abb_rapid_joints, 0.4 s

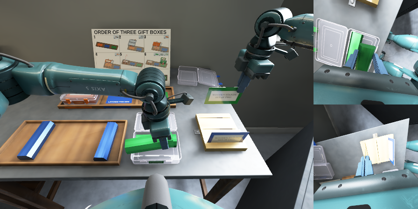R joints 109 49 -106 85 -78 90 -56, 517 -299 178, 0 -1 -100, -100 -1 0, 1. L joints 91 19 -94 111 -92 77 7, 364 -22 97, 2 -17 -99, -100 -9 0, 44. Torso joints 324. Base. Head 0 43. Camera 112 0 477, 73 0 -68, 0 -100 0
T_ROB_R: MoveAbsJ [108.8,48.9,-106.1,84.8,-77.9,89.8,-56.3], vmax, fine, tool0;
T_ROB_R: g_MoveTo 0.6;
T_ROB_L: MoveAbsJ [90.8,19.2,-94.0,111.0,-92.0,76.6,7.0], vmax, fine, tool0;
T_ROB_L: g_MoveTo 44.1;
Set_torso [324.1];
Set_base [0.0,0.0,0.0];
Set_head [0.0,43.0];

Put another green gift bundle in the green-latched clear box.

T_ROB_R: g_MoveTo 1.4;
T_ROB_L: MoveAbsJ [90.5,15.6,-93.8,109.0,-92.2,76.4,5.0], vmax, fine, tool0;
T_ROB_L: g_MoveTo 39.6;
Set_base [0.0,0.1,0.0];
